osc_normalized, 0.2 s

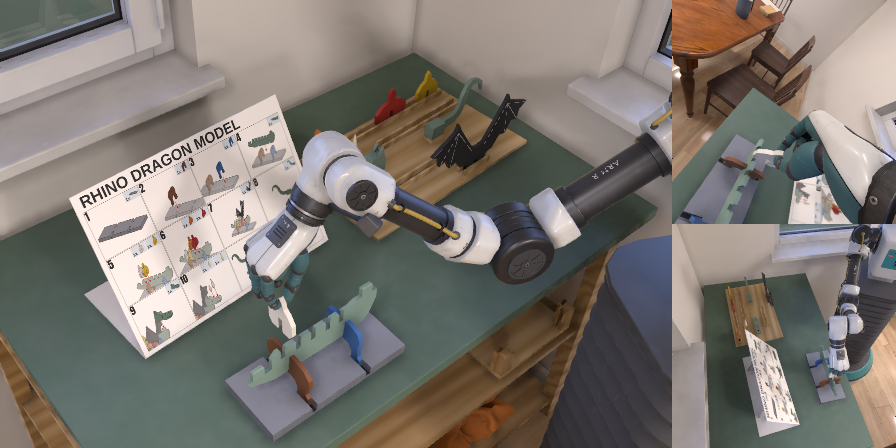R 639 -162 225, -1 0 -100, 90 44 -1, 0, tips 15 36 124, 16 56 125, 6 44 71, -10 40 63, -21 39 57. Base. Camera 763 627 1152, -18 -70 -70, -98 22 3

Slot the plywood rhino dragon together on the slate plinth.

[0.010, 0.032, -0.072, 0.001, -0.004, 0.017, 1.00, 0.000, 0.000, 0.000, 0.000, 0.000, 0.000, 0.000, 0.000, 0.000, 0.000, 0.000, 0.000, 0.000, 0.000, 0.000, 0.000, 0.000, 0.000]
